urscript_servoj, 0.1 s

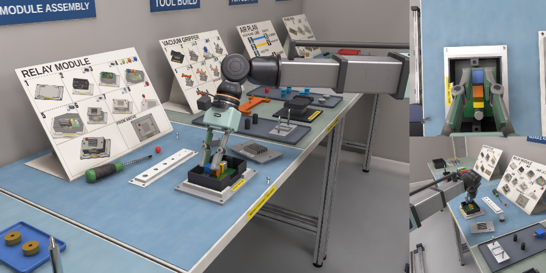R joints 60 92 115 115 27 -77 117, 506 -599 63, 50 0 -86, 1 -100 0, 17. Torso joints 611. Camera 1189 -180 446, -78 -50 -37, -53 85 -1
servoj([1.0538, 1.5970, 0.115, 0.115, 0.4668, -1.3457, 2.0348])
rq_move(210)
set_torso([0.611])

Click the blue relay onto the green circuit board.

servoj([1.0551, 1.5939, 0.115, 0.115, 0.4660, -1.3438, 2.0328])
rq_move(255)
